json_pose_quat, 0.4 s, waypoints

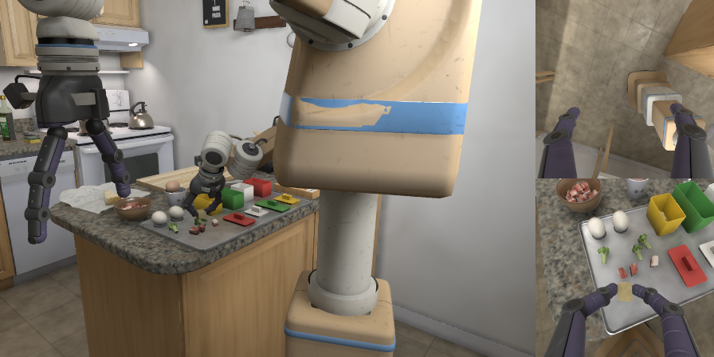R 405 -294 997, 37 -40 -84, -73 -68 0, 17, tips 0 -17 146, 0 17 146. L 295 286 1221, 0 0 -100, 0 -100 0, 126, tips 0 75 146, 0 -74 147. Base. Camera -10 661 1376, 22 -94 -27, -97 -23 1
{"right": {"position": [0.405, -0.294, 0.997], "rotation": [0.113, 0.878, -0.384, 0.261], "gripper": 0.017, "thumb": [0.000, -0.017, 0.146], "index": [0.000, 0.017, 0.146]}, "left": {"position": [0.295, 0.286, 1.221], "rotation": [0.001, 1.000, 0.000, -0.001], "gripper": 0.126, "thumb": [0.000, 0.075, 0.146], "index": [0.000, -0.074, 0.147]}, "base": [0.000, 0.000, 0.000]}

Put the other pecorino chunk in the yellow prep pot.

{"right": {"position": [0.441, -0.430, 1.004], "rotation": [0.103, 0.894, -0.346, 0.265], "gripper": 0.002, "thumb": [0.000, -0.008, 0.143], "index": [0.000, 0.005, 0.141]}, "left": {"position": [0.294, 0.286, 1.221]}}
